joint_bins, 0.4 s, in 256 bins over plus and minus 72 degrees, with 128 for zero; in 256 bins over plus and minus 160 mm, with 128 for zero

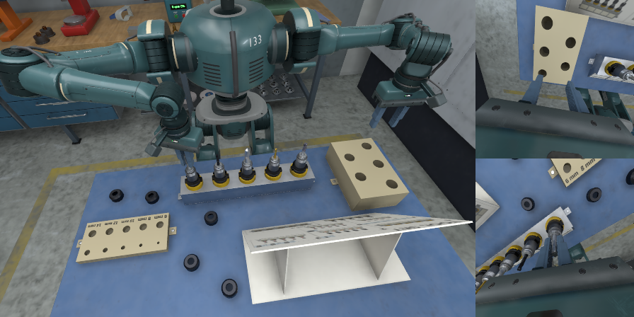R joints 114 49 -109 132 -79 79 -78, 325 -164 182, 0 0 -100, -38 -92 0, 11. L joints 101 91 -84 123 100 -105 29, 316 397 237, 0 0 -100, -8 -100 0, 46. Torso joints 425. Base. Camera 760 -64 690, -64 6 -77, 13 99 -3

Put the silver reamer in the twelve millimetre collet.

127 128 127 128 126 127 128 0 128 128 128 128 128 128 128 106 128 128 128 128
